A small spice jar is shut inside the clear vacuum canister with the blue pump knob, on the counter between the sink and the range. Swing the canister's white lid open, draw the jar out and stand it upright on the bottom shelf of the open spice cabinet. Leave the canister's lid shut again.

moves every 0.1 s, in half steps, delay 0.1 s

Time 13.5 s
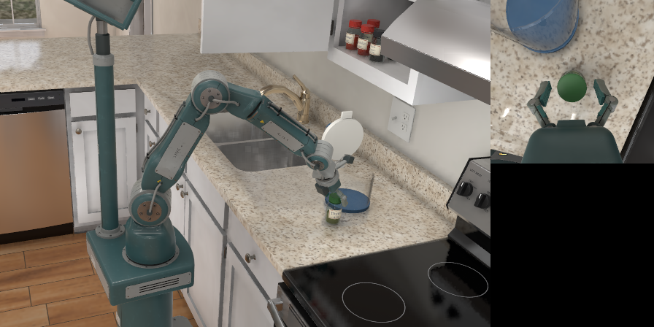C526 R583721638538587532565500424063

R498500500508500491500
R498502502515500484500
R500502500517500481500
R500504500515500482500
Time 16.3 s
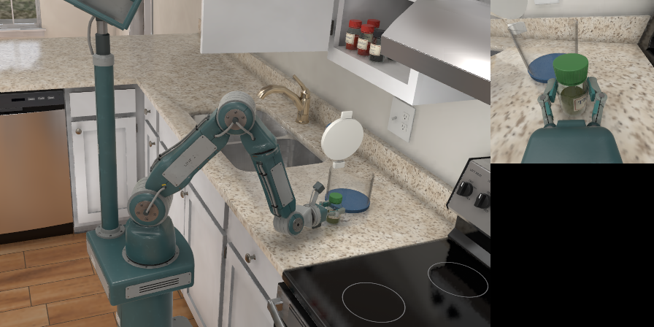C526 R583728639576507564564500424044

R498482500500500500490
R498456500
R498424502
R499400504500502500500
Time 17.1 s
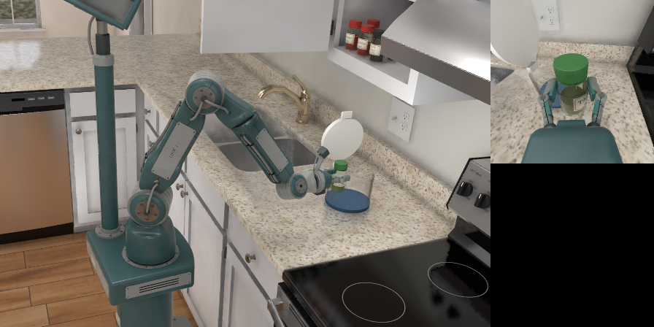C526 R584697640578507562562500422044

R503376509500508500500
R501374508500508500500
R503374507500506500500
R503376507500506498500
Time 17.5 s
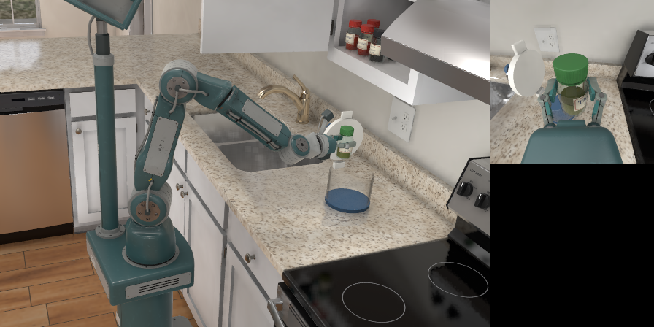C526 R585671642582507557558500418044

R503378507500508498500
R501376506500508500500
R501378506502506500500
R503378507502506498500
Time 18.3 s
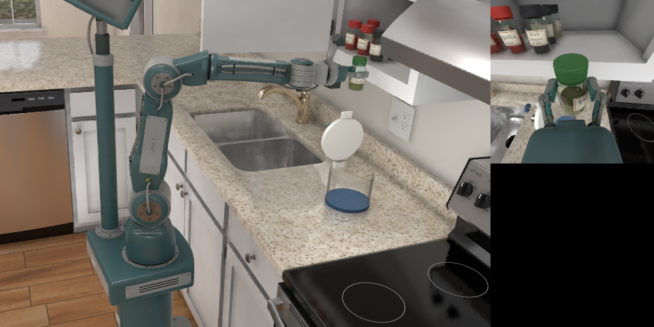C526 R589621646587507549549500413044

R518426511500504500500
R517444509500504500500
R511464506
R506480503
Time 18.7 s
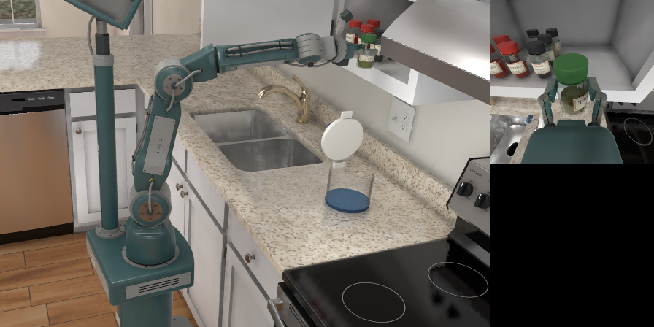C526 R593607649588507546546500411044

hold
hold
hold
hold
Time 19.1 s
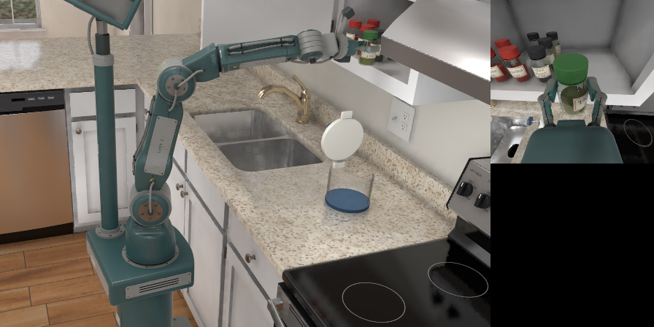C526 R594605649588507546546500411044

R498496498
R502496498
R521498507
R544500517
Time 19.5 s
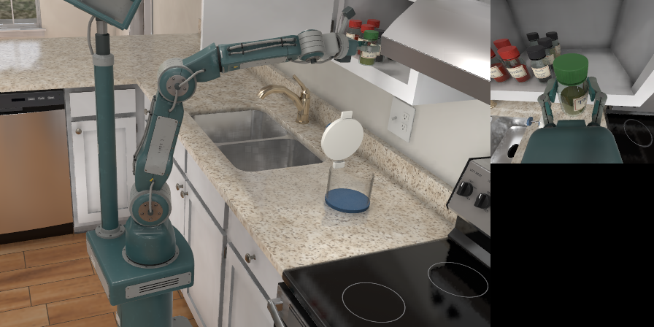C526 R595605649588507546546500411044

R567502527
R578504533
R572508530
R555508523
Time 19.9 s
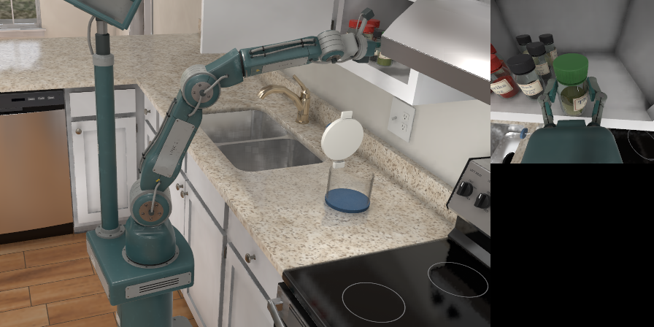C526 R610607656588508546546500411044

R529512511
R512516504500502498500
R502510500
R498504498500500500519
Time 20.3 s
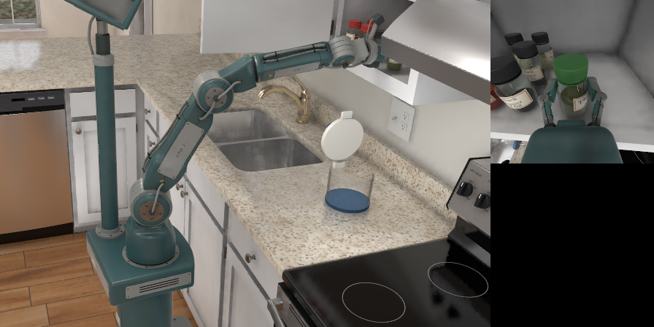C526 R616611659589507546546500411044

hold
hold
hold
hold
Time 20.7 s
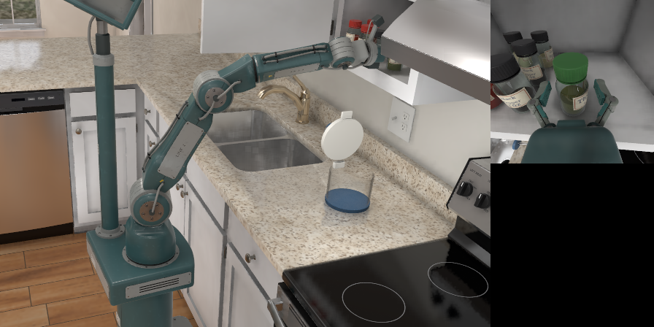C526 R616611659589507546546500411063

hold
hold
R474494488
R446490473
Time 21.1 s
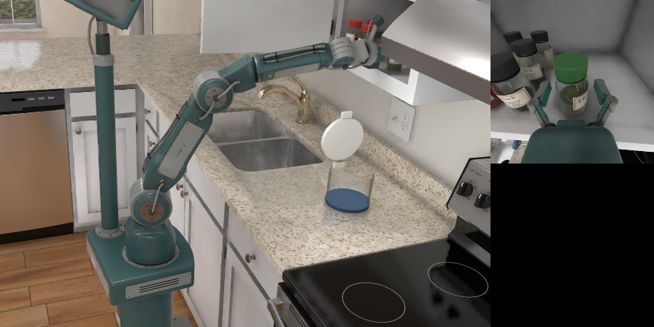C526 R616611658589507546546500411063

R421486461
R413492460
R421506477500496500500
R439526500500494500500
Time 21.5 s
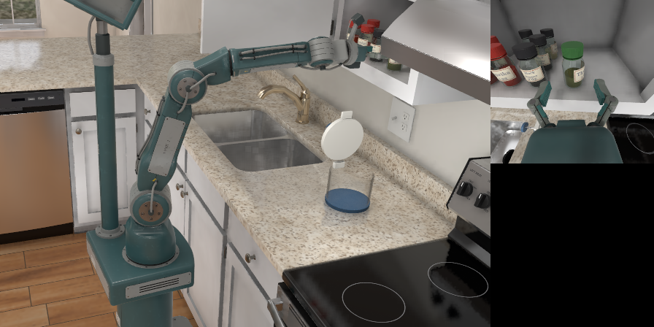C526 R599610651589506546546500411063

R457552529500492500500
R465568551500488500500
R472576562500486502500
R473578565500486502500
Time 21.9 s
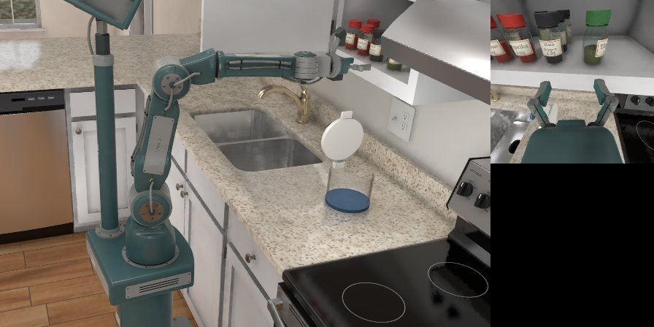C526 R590623659585506552552500415063

R473582567500486500500
R473586569500486500500
R477594565500486500500
R484600560500488500500
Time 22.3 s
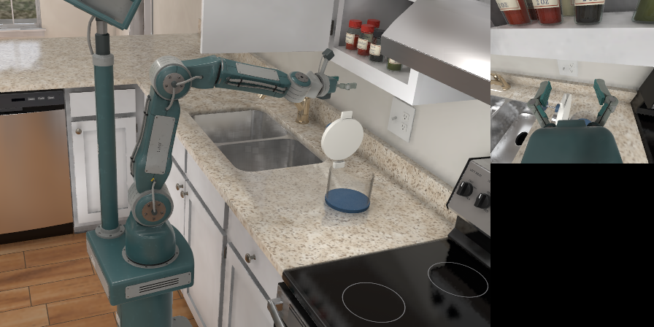C526 R584642674579507561561501421063

R494602550500492500500
R500596538
R504576523500498498500
R506552511
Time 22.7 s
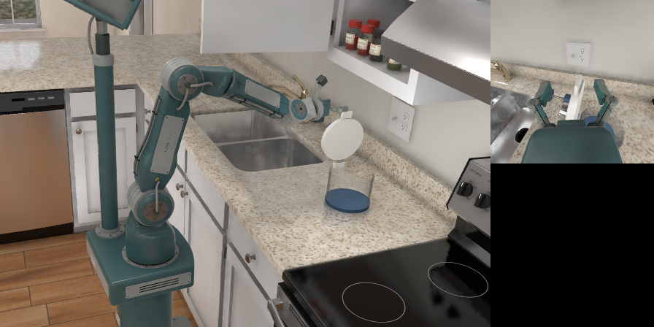C526 R583664684576507564564500424063

R503526505
hold
hold
hold
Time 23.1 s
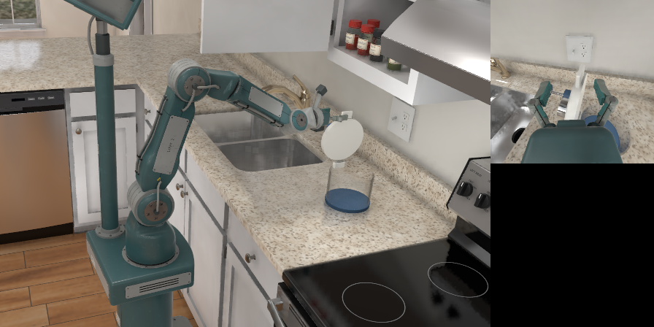C526 R584670685576506565565500424063

hold
hold
R499494496
hold
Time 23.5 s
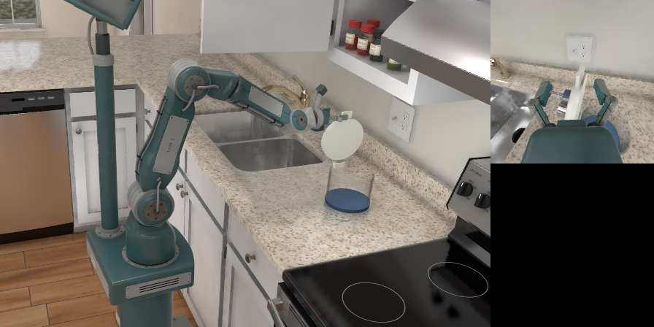C526 R584669685576507565565500424063

hold
hold
R526496500
R550496502
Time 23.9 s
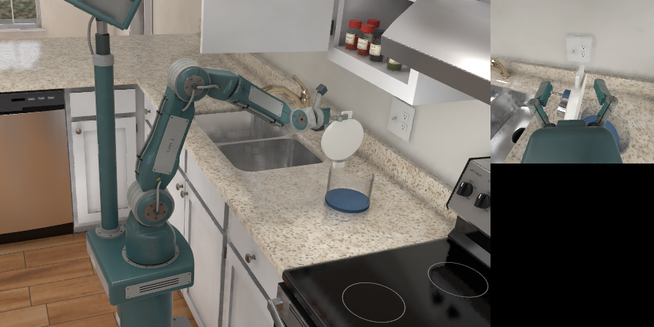C526 R585669685576506565565500424063

R554498492
R546496477
R535498459500500500500
R528502442
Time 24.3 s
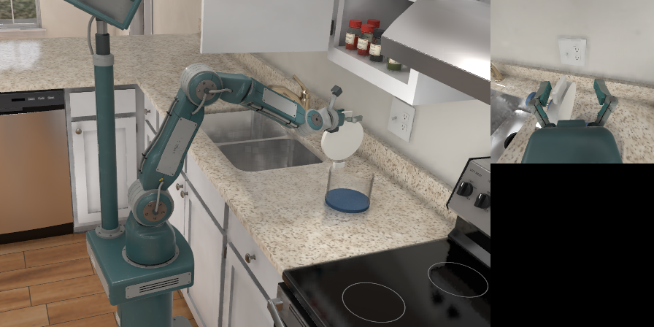C526 R596669683576507565565500424063

R528510426
R532522416
R534536414
R534546416
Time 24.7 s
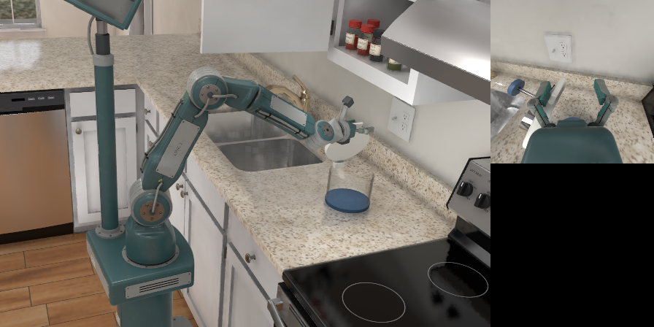C526 R603673667576507565565500424063

R530558424
R525568431498500500500
R522576441
R518580450
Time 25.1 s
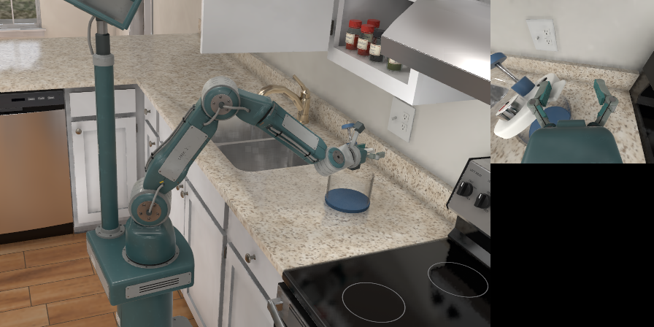C526 R609687651576507565565500424063

R514576462
R508564473
R505546485
R501532492
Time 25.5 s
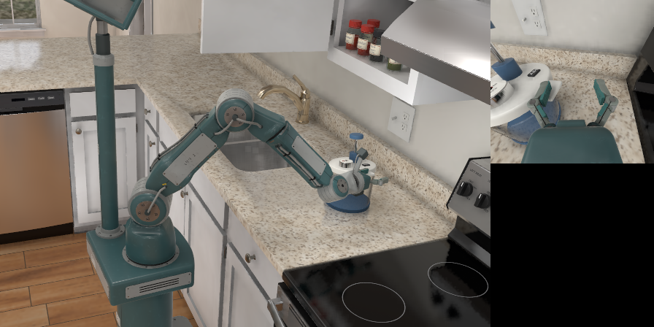C526 R612703644576507565565500424063

R499520496
R498516498
hold
hold
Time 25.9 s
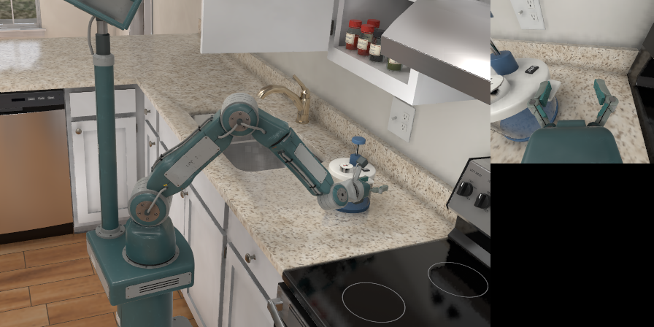C526 R613708643576507565565500424064

R496490497
R494480497
R494480497500500500500
hold
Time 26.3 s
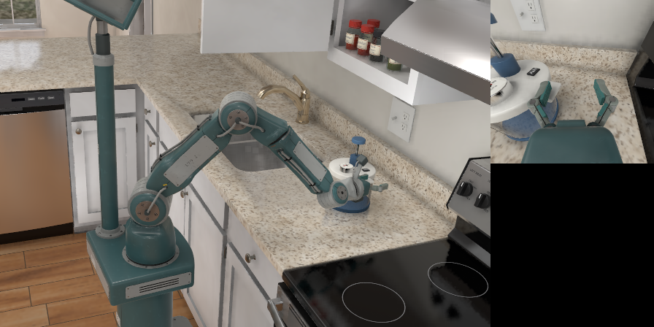C526 R612706643576507565565500424063

R498496500
hold
hold
hold
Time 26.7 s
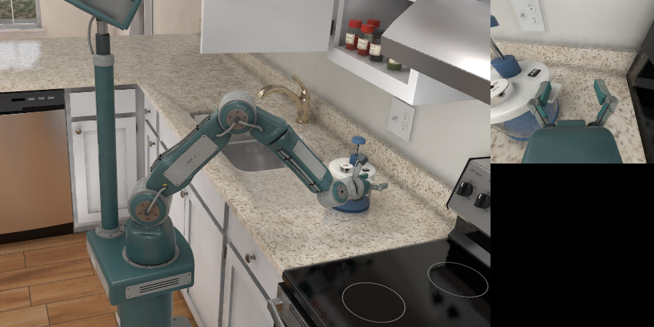C526 R612705643576507565565500424063

R498496502
hold
hold
R498498500
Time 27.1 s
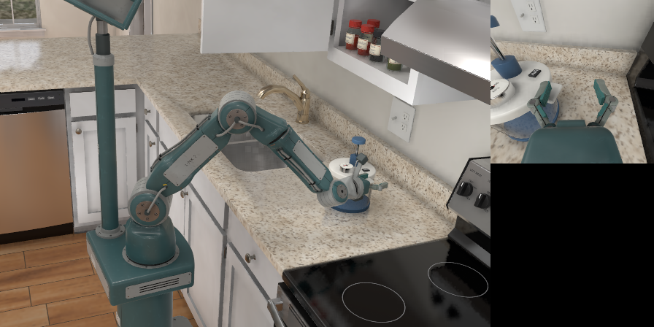C526 R612705643576507565565500424063

hold
hold
R486488486500500500507
R473478467
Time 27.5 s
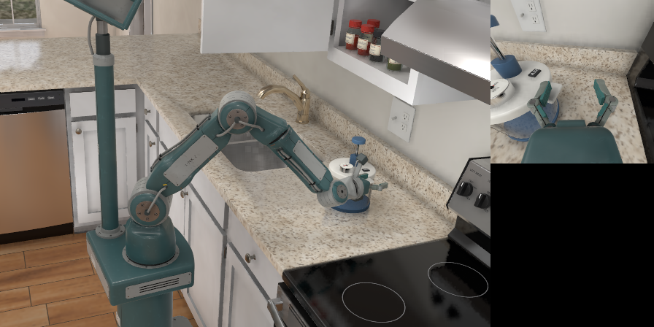C526 R612705643576507565565500424063

R461468451
R453464442
R449460437
R453464442
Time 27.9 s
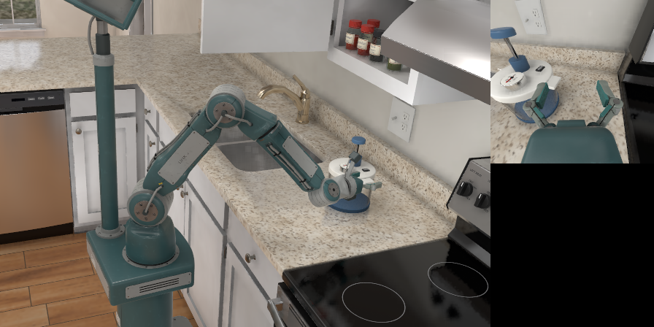C526 R603699632576507565565500424070

R463470454
R475480470
R486488484
hold
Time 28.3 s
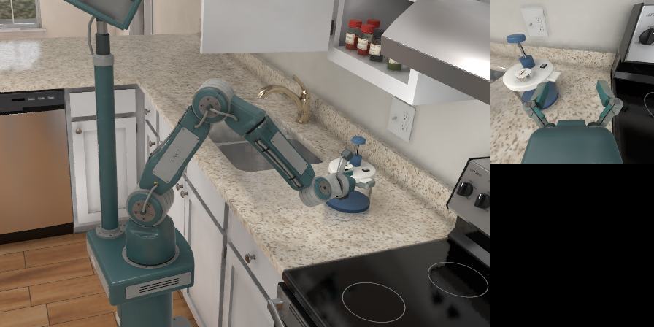C526 R596694623576507565565500424070

hold
hold
hold
hold
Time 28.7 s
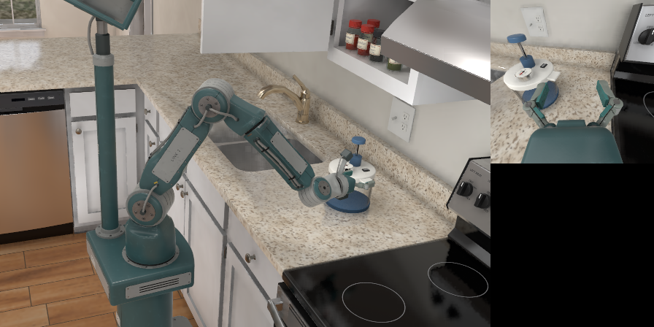C526 R596694623576507565565500424070

hold
hold
hold
hold
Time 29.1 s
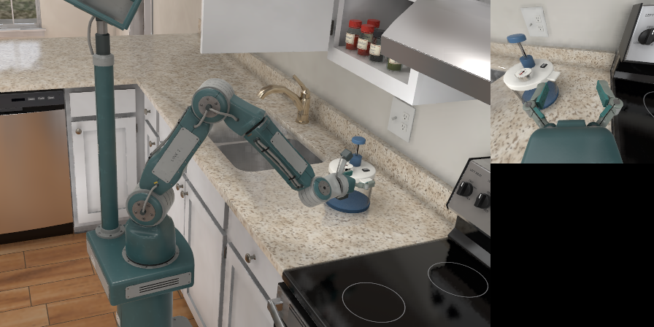C526 R596694623576507565565500424070

hold
hold
hold
hold
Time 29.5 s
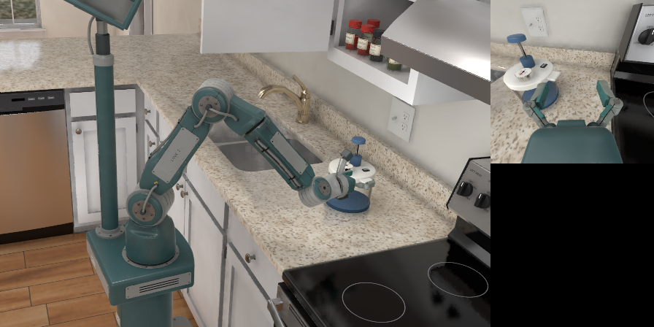C526 R596694623576507565565500424070

hold
hold
hold
hold
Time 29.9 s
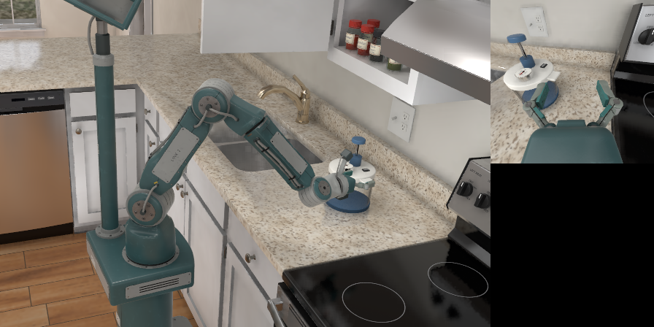C526 R596694623576507565565500424070

done
